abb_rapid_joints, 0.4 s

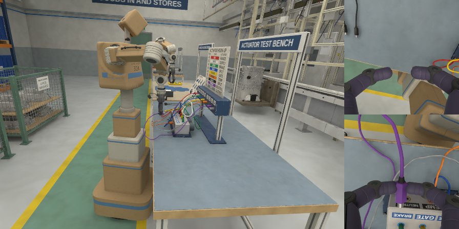R joints 100 30 -119 121 -65 -5 72, 308 -225 143, -1 0 -100, -27 96 0, 9, tips 0 -13 129, 0 12 129. L joints 133 54 -132 127 -72 16 -83, 310 356 266, 0 0 -100, 50 -87 0, 24, tips 0 21 129, 0 -20 131. Torso joints 595. Base. Camera 500 -1414 550, -9 94 -32, 99 11 5
T_ROB_R: MoveAbsJ [99.6,29.7,-119.3,120.5,-64.7,-4.8,72.0], vmax, fine, tool0;
T_ROB_R: g_MoveTo 8.5;
T_ROB_R: Set_thumb [0.0,-13.2,129.1];
T_ROB_R: Set_index [0.0,11.9,129.3];
T_ROB_L: MoveAbsJ [133.1,54.0,-131.6,126.8,-71.7,15.7,-83.5], vmax, fine, tool0;
T_ROB_L: g_MoveTo 24.4;
T_ROB_L: Set_thumb [0.0,20.7,129.5];
T_ROB_L: Set_index [0.0,-20.3,130.8];
Set_torso [594.9];
Set_base [0.0,0.0,0.0];

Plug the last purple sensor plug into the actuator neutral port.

T_ROB_R: MoveAbsJ [88.7,17.3,-120.4,94.6,-61.2,0.2,64.3], vmax, fine, tool0;
T_ROB_R: g_MoveTo 0.0;
T_ROB_R: Set_thumb [0.0,0.8,119.7];
T_ROB_R: Set_index [0.0,-8.1,117.3];
T_ROB_L: MoveAbsJ [133.2,54.0,-131.6,126.9,-71.7,15.7,-83.4], vmax, fine, tool0;
T_ROB_L: Set_thumb [0.0,21.2,129.5];
T_ROB_L: Set_index [0.0,-20.2,130.9];
Set_base [-0.1,0.1,0.0];
